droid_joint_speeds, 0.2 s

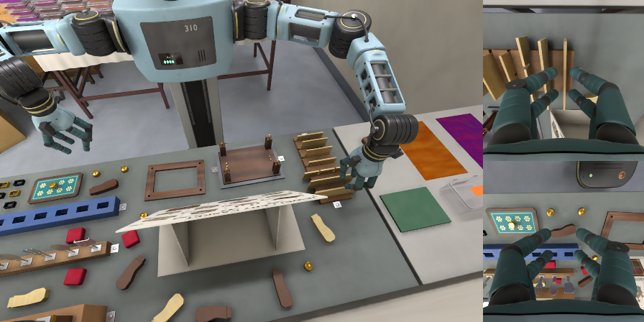R joints 94 98 -85 137 96 -96 -50, 314 -339 181, 0 0 -100, 0 100 0, 33, tips 19 -25 131, 19 25 131, -19 25 131, -19 -25 131. L joints 98 59 -110 69 -80 80 9, 535 435 102, -1 -2 -100, 100 0 -1, 16, tips 19 16 131, 19 -16 131, -19 -16 131, -19 16 131. Torso joints 675. Base. Camera 809 54 691, -56 10 -82, 18 98 -1

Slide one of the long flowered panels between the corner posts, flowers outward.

[0.00, 0.00, 0.00, 0.00, 0.00, 0.00, 0.00, 0.70, 0.000, 0.000, 0.000, 0.000, 0.000, 0.000, 0.000, 0.000, 0.000, 0.000, 0.000, 0.000, -0.07, -0.02, -0.01, -0.04, 0.00, -0.07, -0.02, 0.85, 0.000, 0.000, 0.000, 0.000, 0.000, 0.000, 0.000, 0.000, 0.000, 0.000, 0.000, 0.000, 0.000, 0.000, 0.000, 0.00]
